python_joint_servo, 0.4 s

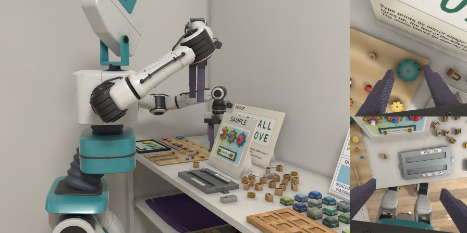R joints 122 6 -83 82 -59 103 -99, 371 31 304, 0 0 -100, 0 -100 0, 128. L joints 65 42 -54 79 68 -104 76, 542 312 33, 1 0 -100, 74 -68 1, 59. Torso joints 298. Base. Camera 60 -1370 448, 16 98 -15, 99 -16 0
right.servo_j([2.136, 0.103, -1.456, 1.427, -1.025, 1.797, -1.720])
right.gripper.move(0.128)
left.servo_j([1.138, 0.733, -0.942, 1.379, 1.186, -1.809, 1.325])
left.gripper.move(0.059)
torso.move(0.298)
base.move(0.000, 0.000, 0.000)

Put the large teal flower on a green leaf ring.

left.servo_j([1.120, 0.732, -0.945, 1.376, 1.177, -1.789, 1.322])
